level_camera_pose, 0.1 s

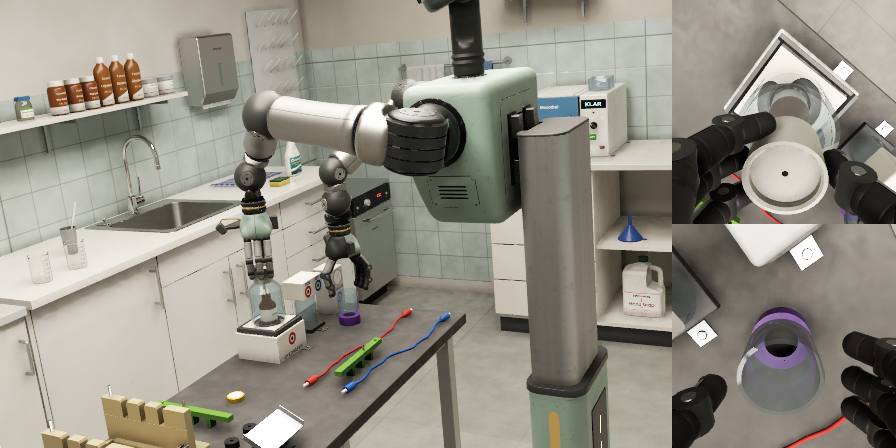R -47 692 2084, 1 100 -1, 86 -1 50, 72, tips 0 -46 145, 23 44 146, 0 44 147, -23 44 146. L -246 575 1925, -1 100 -3, -7 3 100, 42, tips 0 31 144, 23 -14 146, 0 -28 146, -23 -18 146. Base. Camera 792, -3 24 97, 99 11 0
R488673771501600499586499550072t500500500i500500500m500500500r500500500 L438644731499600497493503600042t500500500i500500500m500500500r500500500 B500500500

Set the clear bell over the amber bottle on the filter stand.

R488678771501600499586500550072 L438645731498600497493503600027t500480494i500507497m500510498r500514495
